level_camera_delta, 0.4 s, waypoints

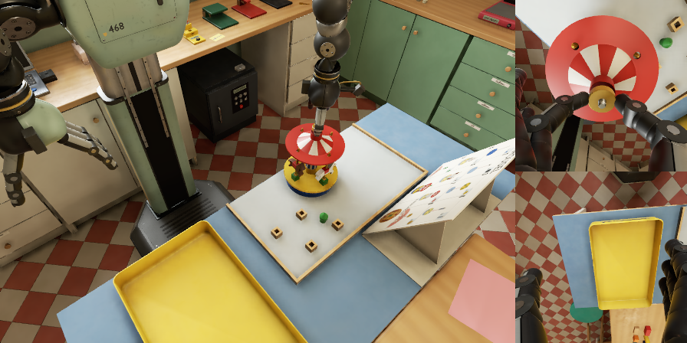R -337 415 355, 0 100 0, 78 0 62, 126, tips 0 -75 145, 23 74 147, 0 74 147, -23 74 147. L 153 578 664, 0 100 0, -15 0 -99, 25, tips 0 23 145, 23 -82 143, 0 -19 147, -23 -82 142. Base. Camera 811, -1 76 65, 100 2 0

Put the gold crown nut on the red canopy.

R499500499500500500500t500500500i500500500m500500500r500500500 L500500500499602501485t500494498i500500500m500507498r500500500 B500501500
